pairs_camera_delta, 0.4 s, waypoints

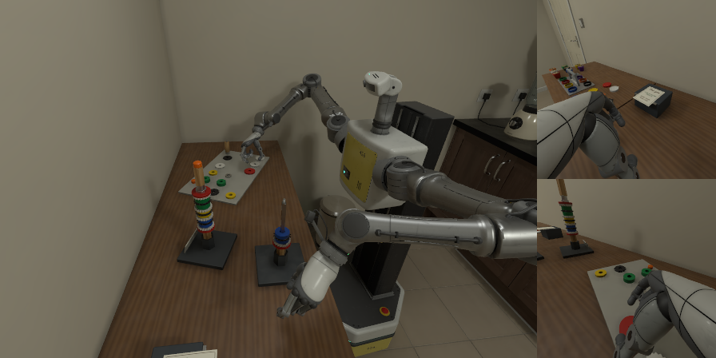R -75 -91 1362, 21 98 6, -90 21 -39, 34, tips 14 16 124, 16 85 126, 7 47 80, -11 43 71. L 36 280 631, -49 64 59, 35 -48 81, 33, tips 14 -16 124, 16 -85 126, 7 -47 81, -11 -44 71. Base. Camera 710, 2 -85 -52

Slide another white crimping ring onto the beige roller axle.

R: position x=-1 y=-19 z=+77 rotation rx=+0.3 ry=+2.9 rz=+1.5 grip=-1 thumb thumb_x=+0 thumb_y=+0 thumb_z=+0 middle middle_x=+0 middle_y=+0 middle_z=-1 ring ring_x=+0 ring_y=+0 ring_z=+0 | L: position x=+0 y=+1 z=+0 rotation rx=+0.1 ry=+0.3 rz=-0.1 grip=+1 thumb thumb_x=+0 thumb_y=+1 thumb_z=+1 index index_x=+0 index_y=+0 index_z=+0 middle middle_x=+0 middle_y=+0 middle_z=+0 ring ring_x=+0 ring_y=+0 ring_z=-1 | base forward=+0 left=+0 turn_left=+0.0
